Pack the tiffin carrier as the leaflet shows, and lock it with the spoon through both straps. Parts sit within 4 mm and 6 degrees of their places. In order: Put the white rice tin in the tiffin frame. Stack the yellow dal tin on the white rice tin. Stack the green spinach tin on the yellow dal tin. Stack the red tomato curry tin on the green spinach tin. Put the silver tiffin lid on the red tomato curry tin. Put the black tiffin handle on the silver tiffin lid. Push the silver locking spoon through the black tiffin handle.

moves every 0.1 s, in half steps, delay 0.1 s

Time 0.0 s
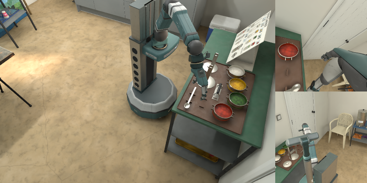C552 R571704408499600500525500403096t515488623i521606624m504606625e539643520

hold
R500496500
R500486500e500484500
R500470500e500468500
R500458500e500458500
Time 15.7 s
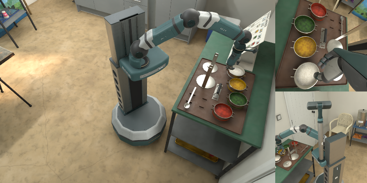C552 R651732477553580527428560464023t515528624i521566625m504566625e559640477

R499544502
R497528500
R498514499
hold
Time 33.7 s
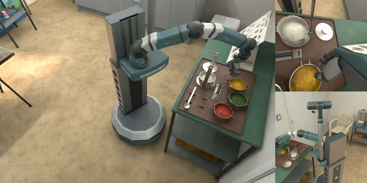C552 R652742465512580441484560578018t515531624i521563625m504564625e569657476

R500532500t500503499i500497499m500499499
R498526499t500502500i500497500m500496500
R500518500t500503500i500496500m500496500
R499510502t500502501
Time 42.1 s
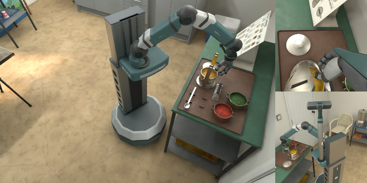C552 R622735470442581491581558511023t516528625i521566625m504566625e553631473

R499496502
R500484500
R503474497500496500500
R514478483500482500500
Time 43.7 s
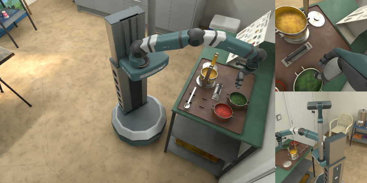C552 R648736436483580442523560576023t516528625i521566625m504566625e568660461

R508522491500490500500
R503514497
hold
R500500500
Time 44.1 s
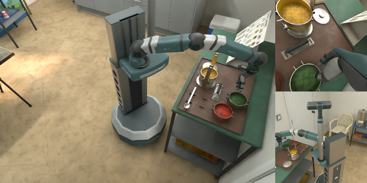C552 R649739434486580442520560577023t516528625i521566625m504566625e569664461

hold
hold
R499514502t500503500i500499500
R498526499t500508498i500496499m500498499
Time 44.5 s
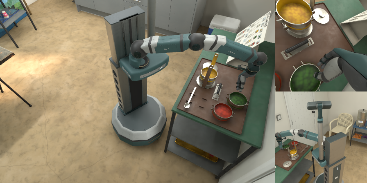C552 R649740434486580442520560577022t516528625i521566625m504566625e569664461

R500532500t500503500i500499500m500499500
R500532500t500506498i500496499m500498499
R500526500t499502501i500497501m500496501
R500518500
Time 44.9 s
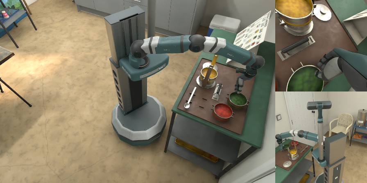C552 R649747434485580442520560577013t516535623i521562625m504563625e570667461

R500510500t500501501i500497501m500496501
Rt500504500i500494500m500494500
Rt500505500i500493500m500494500
Rt500505500i500493500m500494500
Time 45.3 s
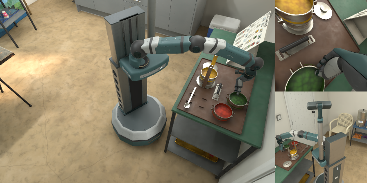C552 R649748434486580442520560577006t515536625i521558626m504557626e570668460

Rt500499500i500498499m500494500
R498500499t500505498i500494498m500498499
Rt501512496i499492497m500498498
Rt502518494i499490496m501497497
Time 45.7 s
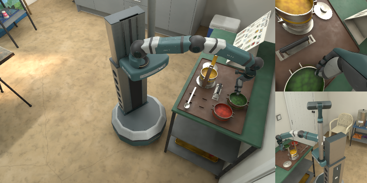C552 R649748434486580442520560577003t515536625i521555626m504554625e570668460

Rt502518494i499490496
hold
R500498500i499490496m500496498
R500492500t501515495m500495498
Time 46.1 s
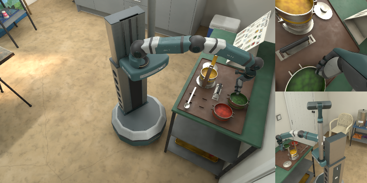C552 R649748434486580442520560577001t516539624i521554626m505555625e570668460

R500480500
R497464503500498500500
R488448508500490500500
R478434518500482500500
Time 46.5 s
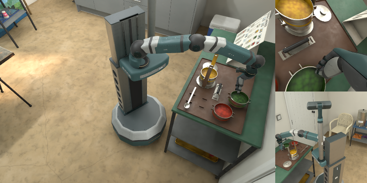C552 R648741435487580441517560578001t515539624i521555626m504555626e569662461

R466428526500472500500
R456432529500466500500
R453434529500464500500
R453434529499462502500
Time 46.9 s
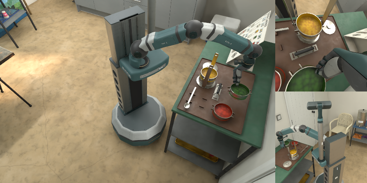C552 R640727441503580440498560580001t515539624i521555626m504555626e560642465

R453434529500462503500
R455434527499462502500
R454434525500462500500
R453434523500462500500
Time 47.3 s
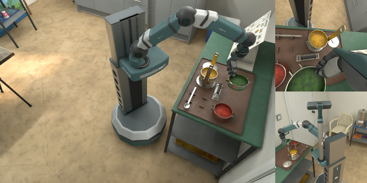C552 R631712447520580443475560576001t515539624i521555626m504555626e547627469

R453438523499464502500
R454442525499464502500
R453450526499462502500
R450454527500462500500
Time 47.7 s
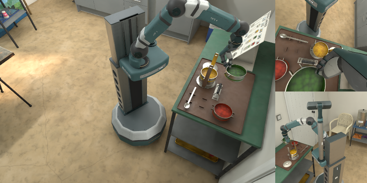C552 R621700453535580451454560565001t515539624i521555626m504555626e534616473

R449460528500462500500
R449464528500462500500
R449470528499464502500
R448474530499464502500
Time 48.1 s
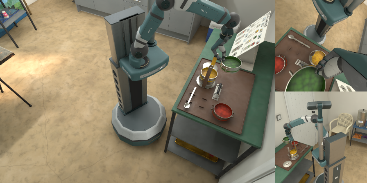C552 R610693459548580463437560549001t515539624i521555626m504555626e520609476

R447480534500462500500
R447486534500462500500
R451492532500466500500
R455494530500470500500
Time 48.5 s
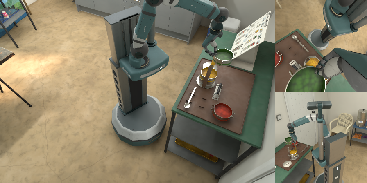C552 R599690467556580478426560530001t515539624i521555626m504555626e507606478

R465496523500476500500
R477498515500484500500
R489500507500492500500
hold
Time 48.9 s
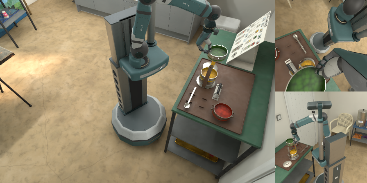C552 R594689471558580485422560520001t515539624i521555626m504555626e502604478

hold
R499502502499504504500
R499508504501508508500
R501516506500510510500
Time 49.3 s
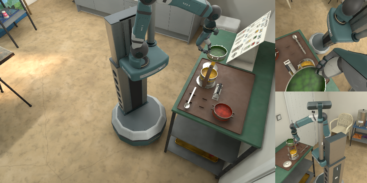C552 R594691471555582484421557522001t515539624i521555626m504555626e504605478

R502522504499510507500
R500530503499506504500
R499538502
R500542500
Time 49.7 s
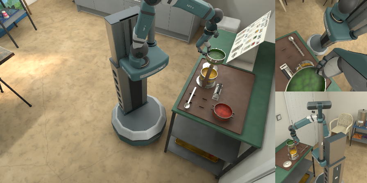C552 R594698472550584481419553525001t515539624i521555626m504555626e509606478

R500544500
R499554502
R497564500
R498568499
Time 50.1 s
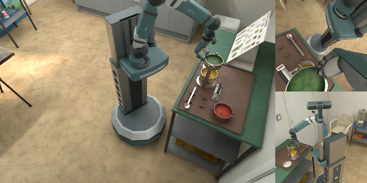C552 R594712472550584481419553525001t515539624i521555626m504555626e514607478

R500568500t501514495m500494497
R499554502
R499532502
R497514500
